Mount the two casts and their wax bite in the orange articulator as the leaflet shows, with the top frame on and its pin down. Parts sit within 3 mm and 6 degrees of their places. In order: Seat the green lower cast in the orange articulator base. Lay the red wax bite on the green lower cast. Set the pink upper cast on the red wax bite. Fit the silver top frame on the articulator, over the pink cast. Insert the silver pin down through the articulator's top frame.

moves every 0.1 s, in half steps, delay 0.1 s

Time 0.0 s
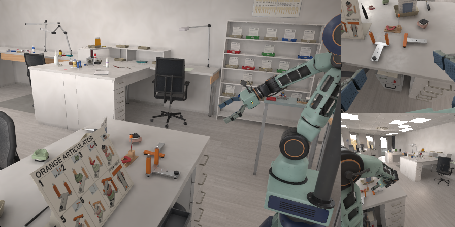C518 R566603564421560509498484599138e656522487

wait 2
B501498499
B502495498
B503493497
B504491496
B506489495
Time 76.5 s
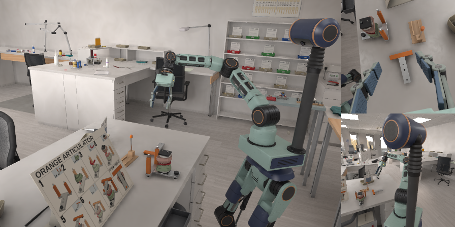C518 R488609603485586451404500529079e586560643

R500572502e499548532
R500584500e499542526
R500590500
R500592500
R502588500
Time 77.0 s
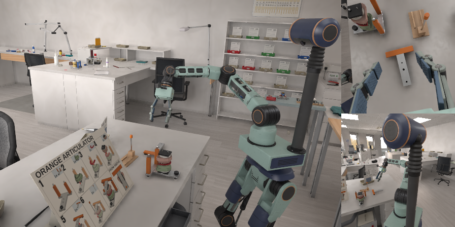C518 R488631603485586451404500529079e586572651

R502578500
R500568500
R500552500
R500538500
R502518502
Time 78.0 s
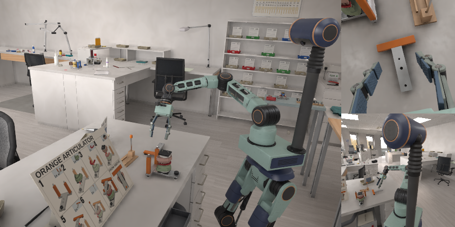C518 R488653602485586451404500529078e584580653

R491544470500500500500
R493542472
R495534478
R495528484
R496520490
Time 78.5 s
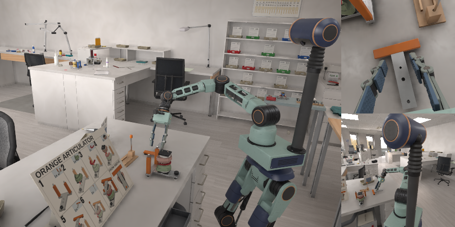C518 R486663595485586451404500529052e580585652

R496516490
R498514490
R498514492
hold
hold
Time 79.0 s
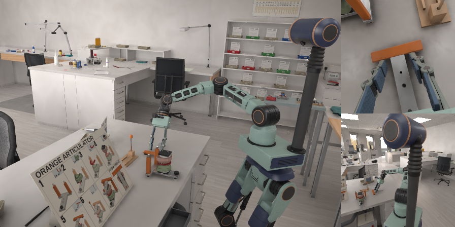C518 R485667593485586451404500529052e578586652

R500500500
hold
R500500500500500500471
hold
hold
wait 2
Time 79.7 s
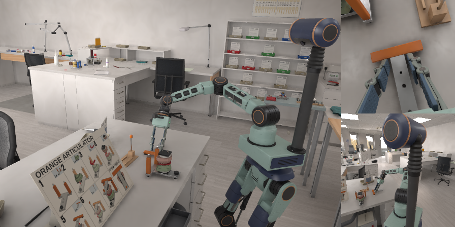C518 R485667593485586451404500529031e578586652

hold
R500496500
R500476500
R498450500500502500500
R500424500500508500500
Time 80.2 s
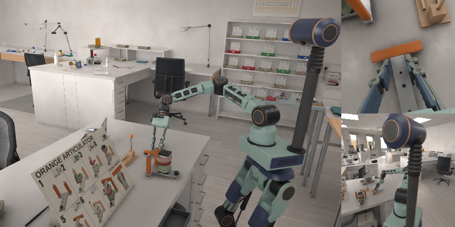C518 R485663593485586451405500530031e579584651

R500408500500516500500
R500396502500526500500
R498392500500532500500
R498396500500536500500
R498402500500536500500e539418470
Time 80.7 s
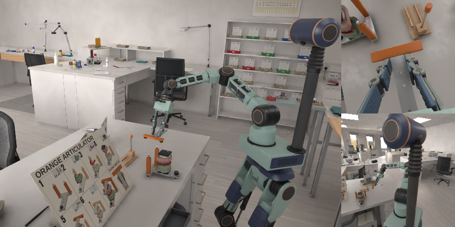C518 R485637593474586456413500550031e588564648

R498406500500536500500e538424466
R498410500500536500500e533444473
R494414494500536500500e527450471
R490420490500536500500e522444457
R483424479500536500500e510446448
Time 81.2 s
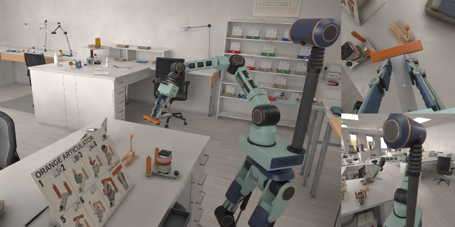C518 R484612592461586467436500577031e597547638

R475432467500538500500e496458450
R466460452500536500500
R463482440500536502500
R473494429500538502500
R493498426500538502500
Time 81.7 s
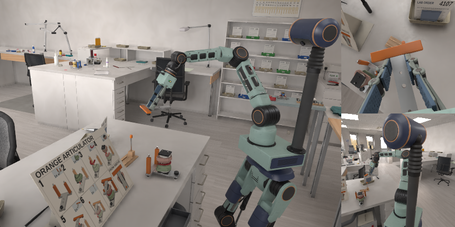C518 R476601580452586483467500594031e592535620

R513506427500536502500
R531516431500536500500
R543536444500538500500
R546556454500538500500
R548570462500536500500
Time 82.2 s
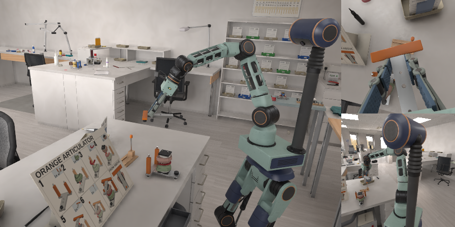C518 R483607562448586501502500600031e595525598

R548578468498536498500
R545578472498532498500
R539570478500526500500
R531556483500520500500
R523540489498514500500
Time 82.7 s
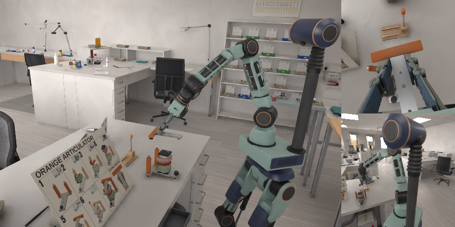C518 R494627554451586516530500595031e591525587

R512520495
hold
R502498500500500498500
hold
hold
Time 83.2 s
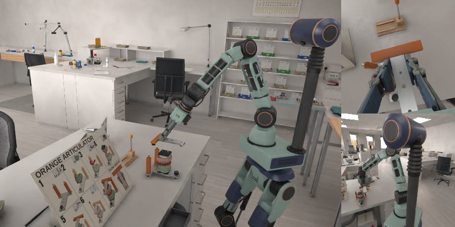C518 R497631553452586518535500594031e590525587

R493504480
R486508459
R480512447
R480512449
R486514461
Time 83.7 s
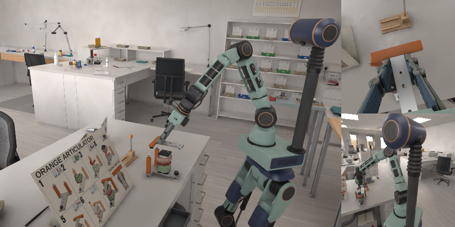C518 R493633544452586518535500594031e581530584

R493516476
R498510492
hold
R500500500500498500500
R500498500
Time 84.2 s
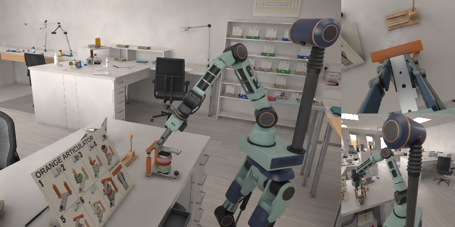C518 R492636540452586518534500594031e578531582

hold
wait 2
R500500500
R502502500500502500500
R502504500
R500506500
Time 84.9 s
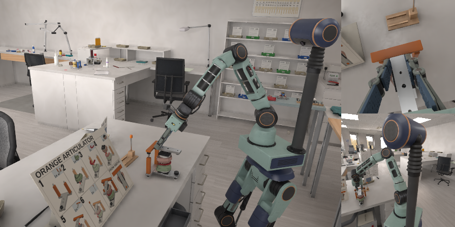C518 R492637540452586518535500594031e578531582

R500508500
R500510500
R502510498
R502508498
R500506500
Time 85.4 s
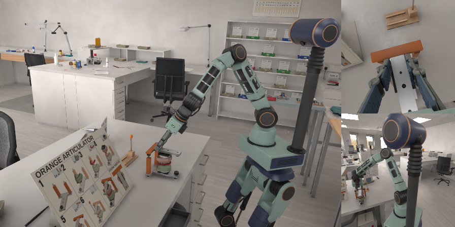C518 R492639540452586518535500594031e577532582

hold
hold
R500502500500500500516
hold
hold
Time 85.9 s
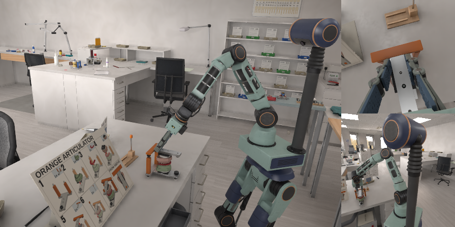C518 R492640540452586517535501594034e577532582

hold
hold
hold
R502494500
R506480498
R512464495
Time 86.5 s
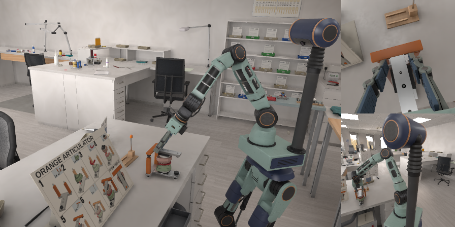C518 R492639540452586517535500594047e578532582

R514452493
R516448495
R514452495
R510468496
R504488498
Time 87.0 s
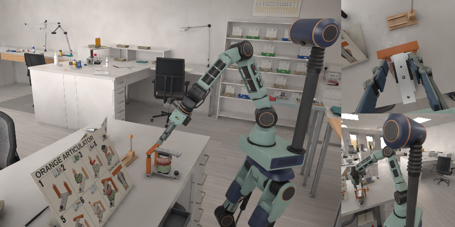C518 R496626538452586517534500594047e586527582

R500498500
hold
hold
R485502515502502500522
R469502531502504502500
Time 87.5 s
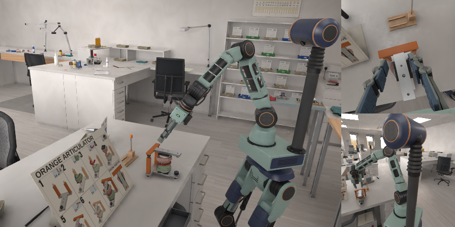C518 R495626539452586518535500594048e586527582

R456502544500506502500
R447502554500510502500
R439502563502512504500
R435502565502512506500
R435502567502512506500
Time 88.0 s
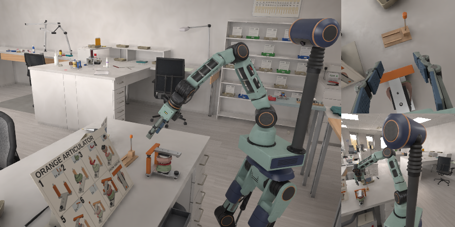C518 R480626554452584523543500590069e579531586

R435502565504512506500
R441502557504510504500
R452502548502508504500e471522517
R462500538502506504500
R473500529
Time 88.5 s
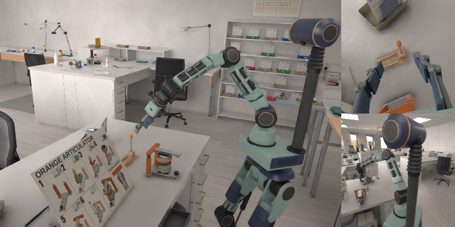C518 R465627569451582529552500586069e571537590

R485502513500502502500
hold
hold
hold
hold
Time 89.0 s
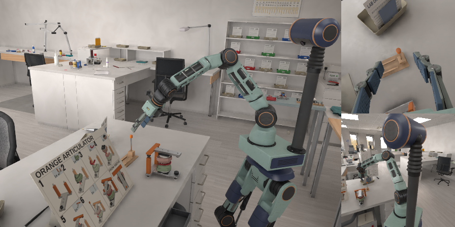C518 R463627571451582530552500585069e570538590

R488516509500500498464
R475532519498500498500
R469544525496500498500
R471544523494500498500
R477536515
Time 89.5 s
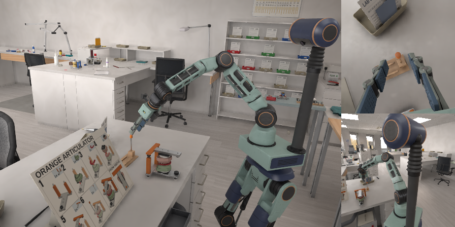C518 R457635575453584528552501585034e564544593

R483528511
R488520505
R490516504
R492516506
R492514506
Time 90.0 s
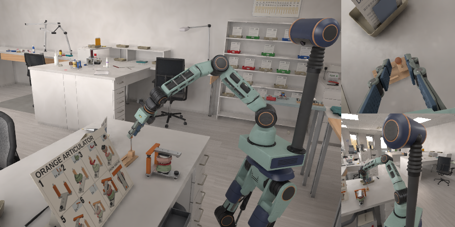C518 R454642577453584527552502585033e560548593

R496508504
hold
R500500500
hold
R500500500500500500475
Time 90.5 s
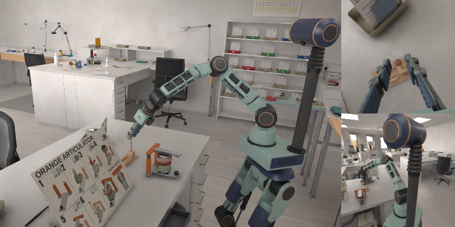C518 R453643578453584527552502585033e559549593

hold
hold
hold
hold
hold
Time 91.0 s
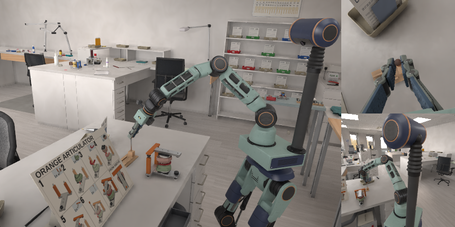C518 R453643578453584527552502585013e559549593

R500496500
R500478498
R500454500
R500432500
R502418500
R510408492500498500500
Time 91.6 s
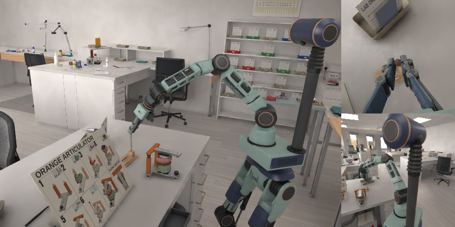C518 R453631578453584527552502585013e564544593

R521408483500496500500
R537414472502496500500
R550426462502494500500
R560438453502494500500
R568448447502494500500
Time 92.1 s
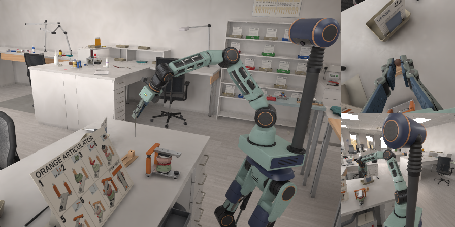C518 R461610572451583526549502587013e573535592

R573464445502494500500e557464487
R577476443500494500500
R579488442500492498500
R581496438502492498500
R581502438502494500500
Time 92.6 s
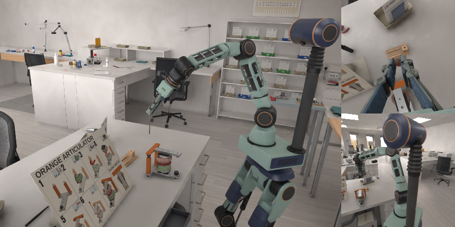C518 R484600555448582523542501591013e594523585

R579508440500494500500
R579514440500494498500
R577516441502494498500
R571520445502494500500
R560520455500496500500
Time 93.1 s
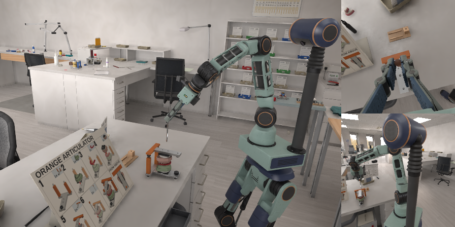C518 R506604538446582522537499593013e608519577

R546516464500496498500
R531514475
R517508487
hold
hold
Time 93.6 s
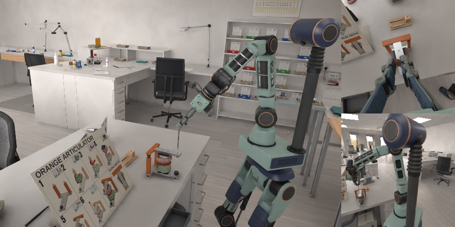C518 R515607531446582521535499594013e611518575

hold
R500512500
R502520500
R502516500
hold
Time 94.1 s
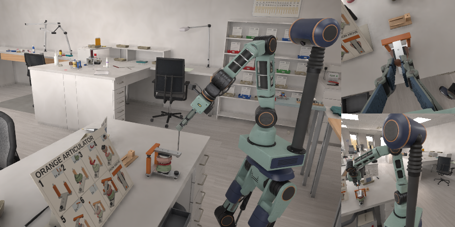C518 R516610531446582521535499594013e609519576

hold
hold
R498500500498500500500
R498502500
R498504500498500498500
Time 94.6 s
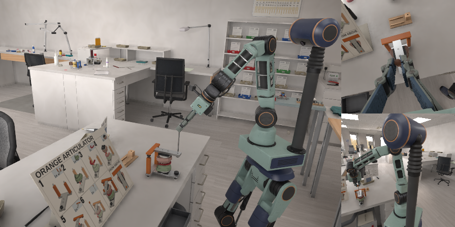C518 R515610531446582520535500594013e609519576

R498506500
R498506500
R500508500
R502508500
R500508500
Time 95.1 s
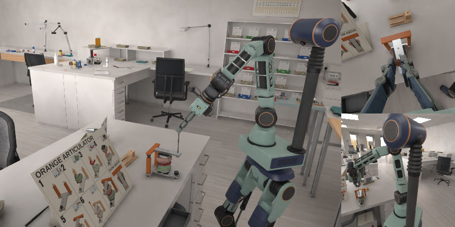C518 R515612531447583520535500594013e608519576

R500506500
R500504500
hold
hold
R502514502
R502528502
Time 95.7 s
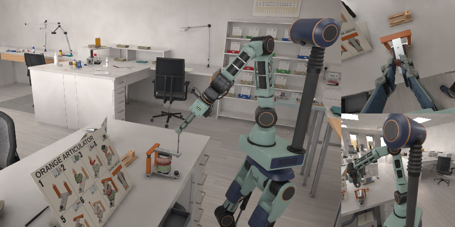C518 R515613531447583520535500594013e607519576

R500542500
R500548498
R500552500e460512506
R502550500
R502542500
